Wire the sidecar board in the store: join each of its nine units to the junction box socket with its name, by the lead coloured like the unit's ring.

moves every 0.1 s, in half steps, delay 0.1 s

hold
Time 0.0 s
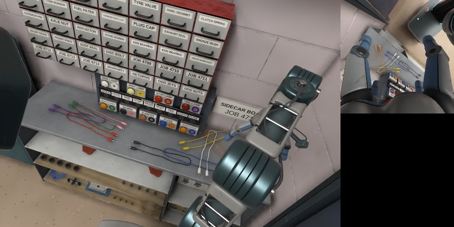C545 R591632355500600500405500531160t500407658i593500658m500593658r407500658e548582300

Ri503500499r497500499
Ri511500495r489500495
Ri518500490r482500490
Ri521500487r479500487
hold
Ri513500491r487500491
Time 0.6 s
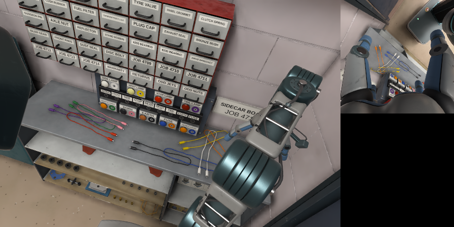C545 R591632355500600500405500531160t500407658i614500646m500593658r386500646e548582300

Ri508500494r492500494
Ri507500494r493500494
Rt500501500i502500498m500499500r498500498
Rt500509501i490500508m500498500r510500508
Rt500531506i483500512m500480506r517500512
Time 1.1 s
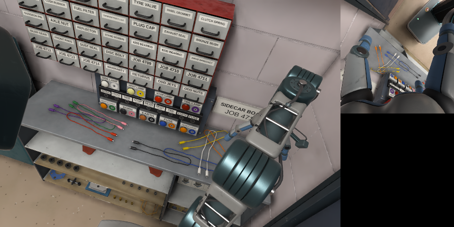C545 R591632355500600500405500531160t500409658i621500641m500592658r379500641e548582300

Rt500537506i482500512m500480506r518500512
Rt500537502i482500511m500479505r518500511
Rt500536497i481500510m500479503r519500510
Rt500530494i480500509m500479502r520500509
Ri480500508m500479501r520500508
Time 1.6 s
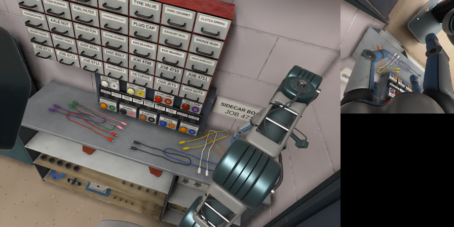C545 R591632355500600500405500531087t500460662i596500657m500566664r404500657e548582300

Ri480500506m500479499r520500506
Ri479500505m500481498r521500505
Ri479500504m500484498r521500504
Ri479500503m500488497r521500503
Ri479500501m500491497r521500501
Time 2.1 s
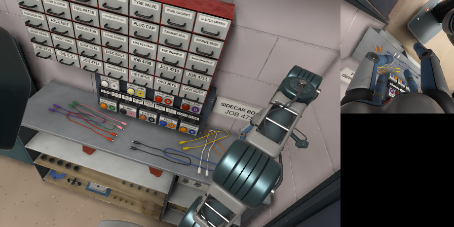C545 R591632355500600500405500531046t500473658i566500666m500538663r434500666e548582300

Ri483500500m500493497r517500500
Ri488500499m500494497r512500499 B500500502
Ri490500498m500494497r510500498 B500500507
Ri492500498r508500498 B500500516
Ri492500498r508500498 B500500524
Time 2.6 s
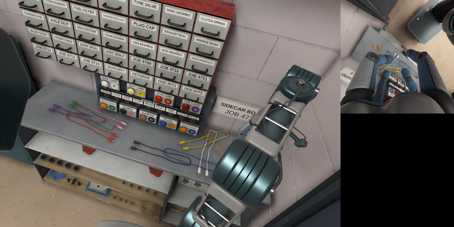C545 R590632357500600500404500529035t500473658i543500665m500527658r457500665e547582300

R498500500i492500498m500499499r508500498 B500500531
Ri493500497r507500497 B500500538
Ri494500497r506500497 B500500544
R499500502i494500497r506500497 B500500550
Ri494500497r506500497 B500500556
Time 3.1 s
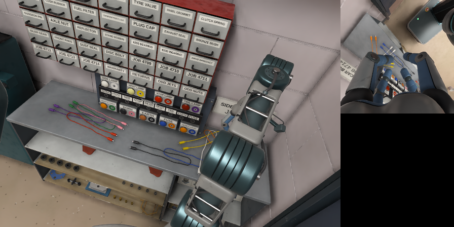C545 R576632367500600500401500516034t500473658i534500662m500526658r466500662e542582305

Ri494500497r506500497 B500500562
Ri495500497r505500497 B500500566
B500500570
B500500574
B500500577
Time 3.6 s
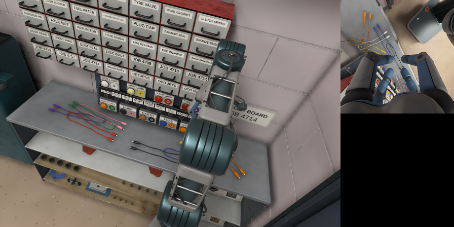C545 R544632382500600500401500489034t500473658i527500658m500526657r473500658e528582314

B500500580
B500500582
R498500499 B500500583
B500500583
B500500582
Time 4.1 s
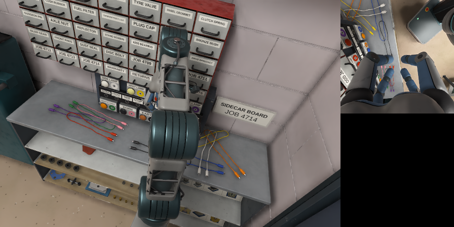C545 R504632388500600500409500459034t500473658i526500658m500526657r474500658e511582318

B500500581
B500500579
B500500577
B500500574
B500500570
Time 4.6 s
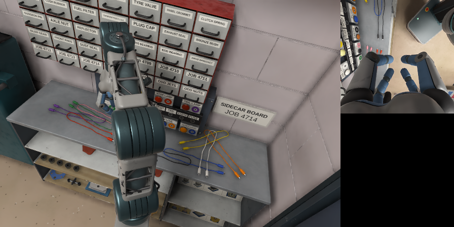C545 R467632382500600500425500433034t500473658i526500658m500526657r474500658e494582316

B500500566
B500500561
R500500502 B500500555
B500500548
R502500501 B500500542
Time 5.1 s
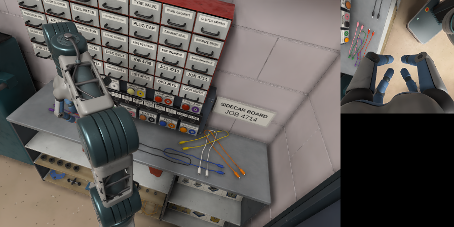C545 R443632371500600500441500419034t500473658i526500658m500526657r474500658e483582313

B500500536
B500500529
B500500522
B500500514
R502498501 B500500506
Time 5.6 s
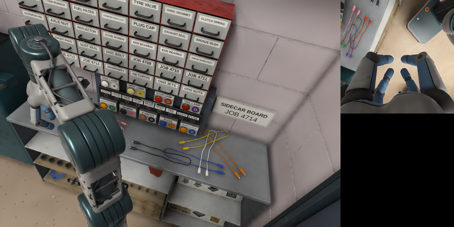C545 R431632363500600500451500413034t500473658i526500658m500526657r474500658e477582310

B504500501
B515500500
R496502501 B528500499
B540500499
B550500500
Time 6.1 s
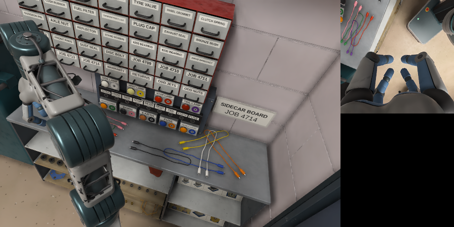C545 R423632367500600500451500413034t500473658i526500658m500526657r474500658e471582313

B557500500
B560500500
B561500500
B558500500
B553500500
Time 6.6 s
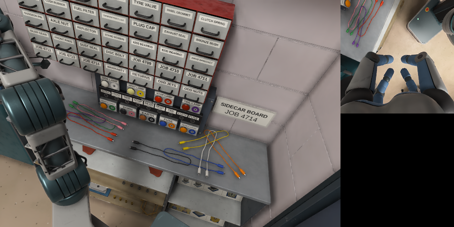C545 R395632383500600500451500413034t500473658i526500658m500526657r474500658e444582328

B545500500
B534500500
B521500500
B509500500
B501500496
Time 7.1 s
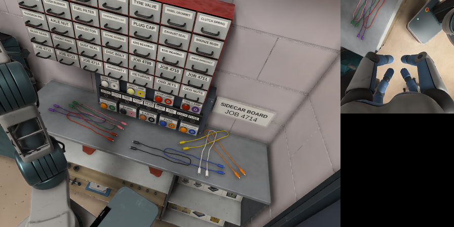C545 R378632392500600500451500413034t500473658i526500658m500526657r474500658e424582339

B499500489
B500500481
B500500473
B500500466
R504500499 B500500459
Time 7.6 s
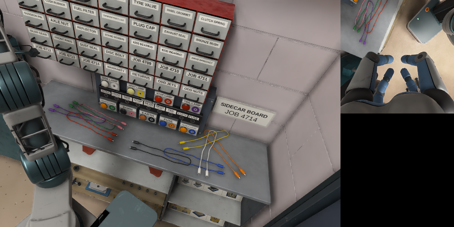C545 R387632397500600500444500417034t500473658i526500658m500526657r474500658e428582341

R502500501 B500500453
B500500448
B500500442
B500500437
B500500432
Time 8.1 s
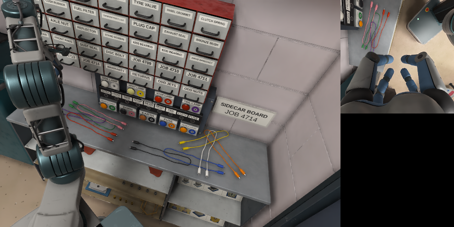C545 R411632409500600500428500430034t500473658i526500658m500526657r474500658e440582345

B500500428
R502500500 B500500424
B500500422
B500500420
B500500418
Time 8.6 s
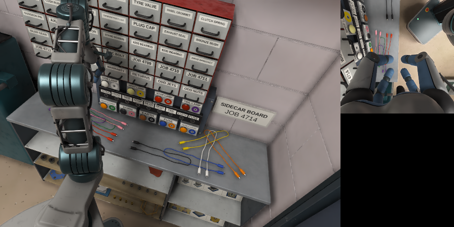C545 R443632416500600500413500451034t500473658i526500658m500526657r474500658e453582347

B500500417
B500500417
B500500418
B500500419
B500500422
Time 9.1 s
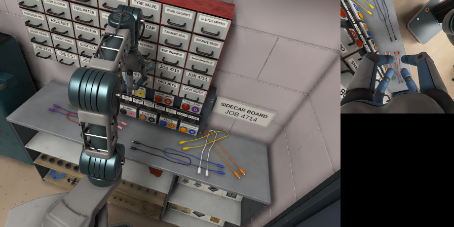C545 R483632414500600500402500481034t500473658i526500658m500526657r474500658e470582345

B500500425
B500500428
B500500432
B500500437
B500500443
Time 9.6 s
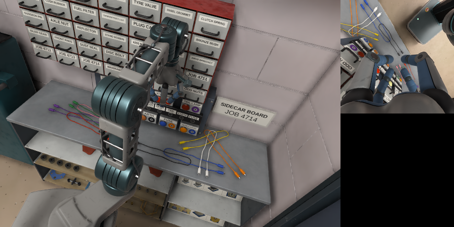C545 R518632400500600500401500511034t500473658i526500658m500526657r474500658e487582336

B500500449
R499500502 B500500455
B500500461
B500500468
B500500476
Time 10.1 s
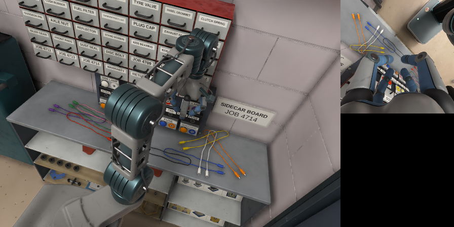C545 R534632389500600500403500526034t500473658i526500658m500526657r474500658e493582331

B500500483
R498500500 B500500490
hold
hold
hold
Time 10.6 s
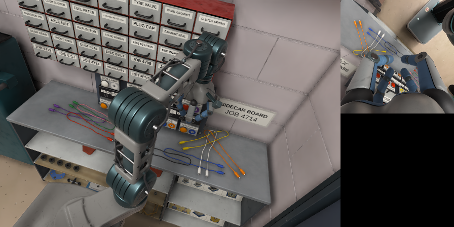C545 R539632385500600500405500530034t500473658i526500658m500526657r474500658e496582329

hold
R500502500
R500512500e500512500
R500528500e500530500
R500542500e500542500
R500552500e500544498
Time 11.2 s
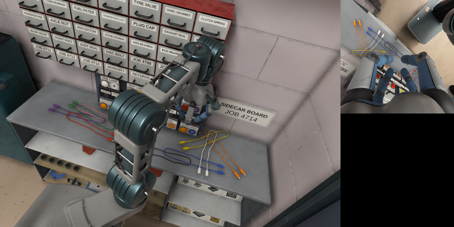C545 R539636385500600500405500530034t500473658i526500658m500526657r474500658e496585329

R500554500e500542498
R502544500e500542498
R500540500e500542500
R500538498e500542500
R500540500e500542500
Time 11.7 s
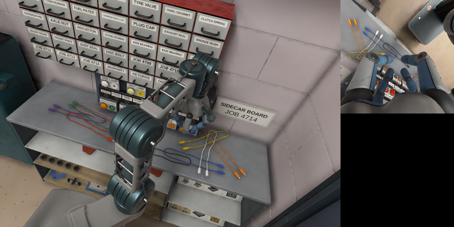C545 R539649385500600500405500530034t500473658i526500658m500526657r474500658e496597329

R500538500e500542500
R500528500e500540502
R500512500e500524502
hold
hold
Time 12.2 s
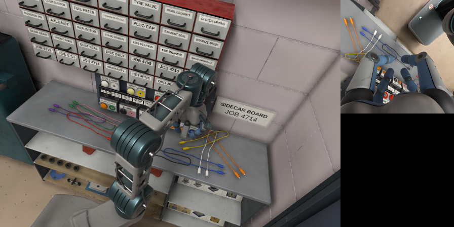C545 R539656385500600500405500530034t500473658i526500658m500526657r474500658e496607329

hold
hold
B499500499
B492500499
B479500499
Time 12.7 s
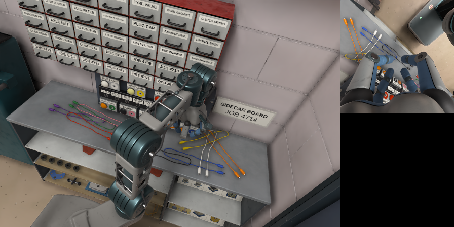C545 R539657384500600500405500530034t500473658i526500658m500526657r474500658e496606329

B465500500
B454500500
B446500500
B442500500
B443500499
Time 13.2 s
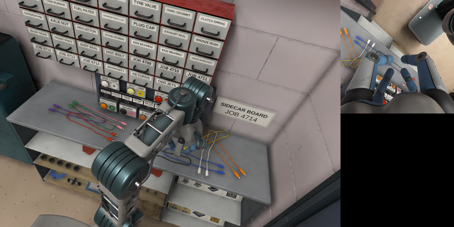C545 R532657362500600500405500531034t500473658i526500658m500526657r474500658e490607310

B449500499
B458500500
B470500500
B484500500
R501502504
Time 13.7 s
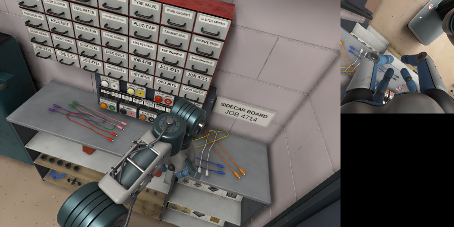C545 R525656340500600500405500531034t500473658i526500658m500526657r474500658e482606285

hold
hold
hold
R493512514500508500500
R487524530500516500500
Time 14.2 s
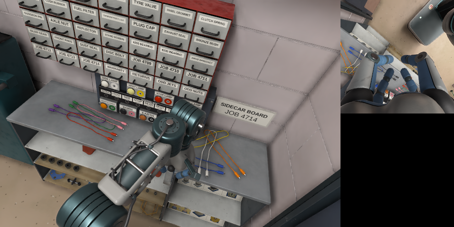C545 R525657340500600500405500531034t500473658i526500658m500526657r474500658e481606284

R481532542500522500500
R481538548500528500500
R473550564500536500500
R465562583500544500500
R461572592502552500500
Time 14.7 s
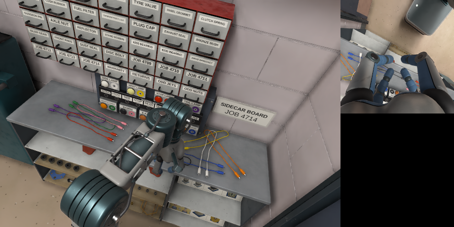C545 R518668354500600499417500555034t500473658i526500658m500526657r474500658e481607292

R460578596502554500500
R458578599502556500500
R457578601502556500500
R457578601502556500500
R457578601502556500500
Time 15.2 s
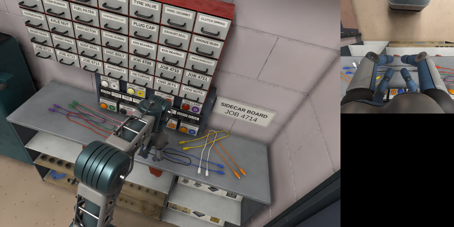C545 R507688380500600499454500589034t500473658i527500658m500526657r474500658e479610313

R460578598502556500500
R461574594502554500500
R465566585502548500500
R471556573502540500500
R478542555502530500500
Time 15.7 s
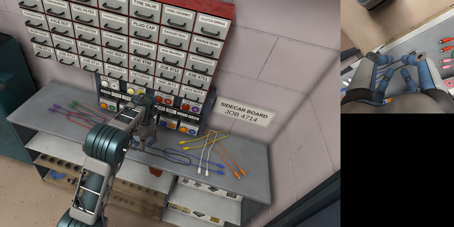C545 R496708404500600499501501600034t500474658i527500658m500526657r474500658e476622337

R487528538502520500500
R489522530502516500500
R490520525502514500500
R494512516502510500500
hold
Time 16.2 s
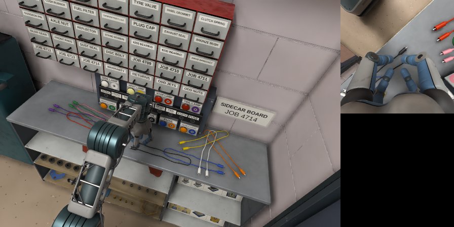C545 R492715414500600499519501598034t500474658i527500658m500526657r474500658e474630347

hold
R500500500
R498502500t500505500i540500506m500495500r460500506
R492510502t500508497i595500482m500488495r405500482
R484518504t500504500i592500478m500496500r408500478
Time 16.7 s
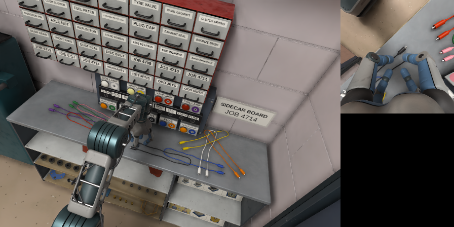C545 R492716414500600500520500598029t500476658i543500662m500524657r457500662e474630347

R479526505t500509496i561500477m500486494r439500477
R477530506t500498501i525500484m500503502r475500484
R479530505t500506497i505500496m500490496r495500496
R483528504500502500500t500496502i504500497m500507503r496500497
R490524502t500497502
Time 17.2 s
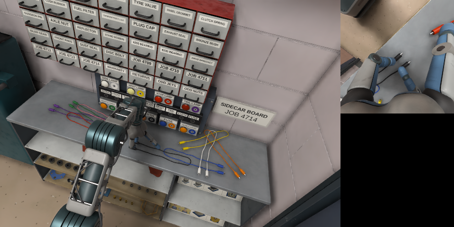C545 R487723415500600500520500598013t500483655i622500640m500515654r378500640e471632349

R494520501
R498516500
R498514500
R500508500
hold
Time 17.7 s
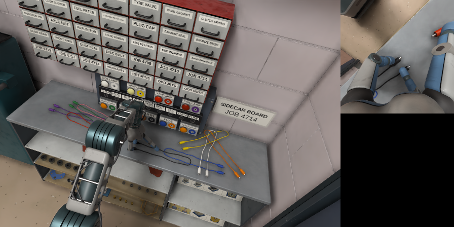C545 R486728416500600500520500598024t500479658i624500638m500521657r376500638e471634351

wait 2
R500502500
R500504500
R500504500502502500500
R500504500
R500504500500500500500
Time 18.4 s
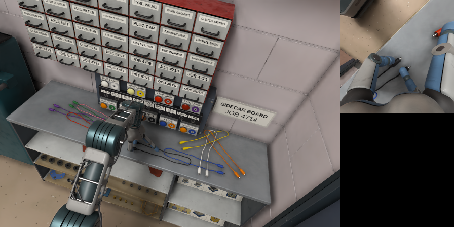C545 R486729415500600500521500598024t500479658i624500638m500521657r376500638e471634351

R500504500
R500504500
R500504500
R500504500
R500504500
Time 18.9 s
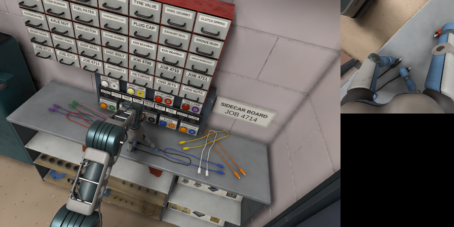C545 R486730415500600500521500598024t500479658i624500638m500521657r376500638e471634351

R500504500
R500506500
R500506500
hold
R500504500
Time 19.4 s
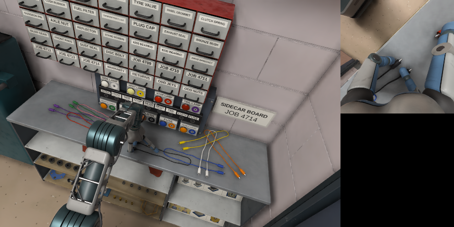C545 R486731415500600500521500598024t500479657i624500638m500521657r376500638e471635352

R500506500
R500500500
hold
hold
hold
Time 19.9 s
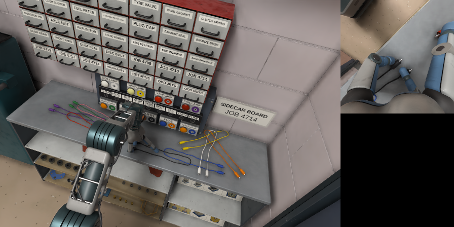C545 R486731415500600500521500598024t500479657i624500638m500521657r376500638e471635352

hold
hold
R502506500
R501510498
hold
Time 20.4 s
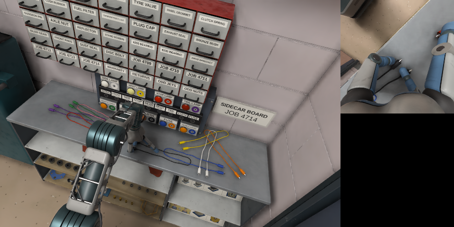C545 R486731415500600500521500598023t500479657i624500638m500522657r376500638e471635352

hold
Rt500503501m500496501
Rt500504501
Rm500496500
Rt500505500m500495500
Rt500505500m500495500
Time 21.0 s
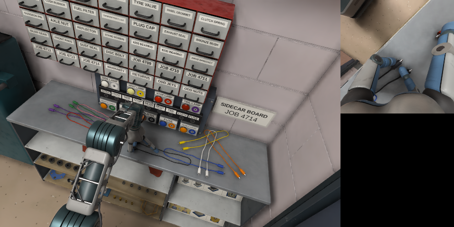C545 R486731415500600500521500598016t500483658i624500638m500518658r376500638e471635352

Rt500505500m500495500
Rt500501500m500499500
Rt500504497i499500501m500493496r501500501
Rt500508495i495500504m500486492r505500504
Rt500511493i493500506m500482489r507500506
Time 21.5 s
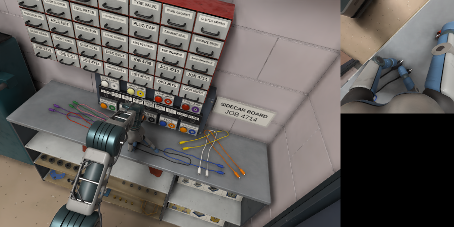C545 R486731415500600501521499598010t500487657i624500638m500515658r376500638e471635352

Ri493500506m500483491r507500506
Rt500510495i493500505r507500505
Ri493500505r507500505
Ri493500505r507500505
Ri493500505r507500505
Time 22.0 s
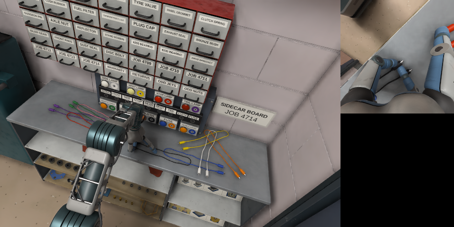C545 R486731415500600501521499598007t500488656i614500646m500514656r386500646e471635352

R500500500500500500500i493500505r507500505
Ri493500504r507500504
Ri493500504r507500504
hold
Rt500508496i496500502m500486493r504500502
